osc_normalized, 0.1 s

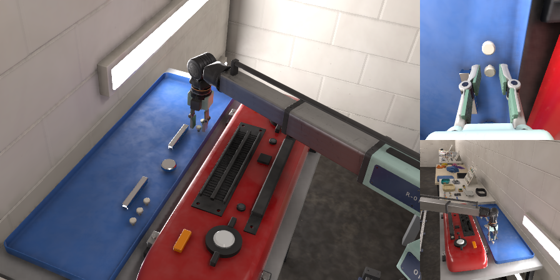R 328 -860 13, 0 0 -100, -66 75 0, 30. Base. Camera 917 268 1006, -38 -67 -64, -89 45 6

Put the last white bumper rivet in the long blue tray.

[0.000, 0.000, 0.087, 0.000, 0.000, 0.000, 0.36, 0.000, 0.000, 0.000]
